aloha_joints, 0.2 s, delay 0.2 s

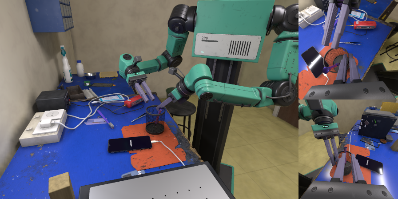R joints -39 11 43 112 -85 88 -90, 292 -245 143, 49 74 -47, 82 -57 -4, 17. L joints 18 6 -55 97 -132 70 -44, 257 -209 96, -11 -67 -73, -99 15 0, 6. Torso joints 774. Camera 886 23 451, -82 -37 -43, -41 91 1
[0.315, 0.103, -0.955, 1.691, -2.312, 1.225, -0.768, 0.08, -0.688, 0.200, 0.747, 1.961, -1.478, 1.536, -1.562, 0.21, 0.774]

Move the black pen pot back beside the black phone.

[0.314, 0.103, -0.955, 1.691, -2.311, 1.223, -0.768, 0.00, -0.734, 0.266, 0.783, 2.178, -1.664, 1.454, -1.249, 0.26, 0.774]
